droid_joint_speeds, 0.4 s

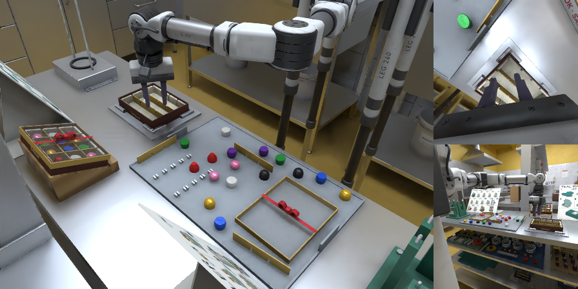R joints -17 94 91 96 85 88 47, 695 -275 83, -1 0 -100, 81 -59 -1, 36. Torso joints 608. Camera 1209 397 604, -59 -50 -63, -66 75 1

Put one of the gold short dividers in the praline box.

[-0.12, -0.02, -0.01, -0.10, 0.01, 0.02, 0.93, 0.67, 0.000]
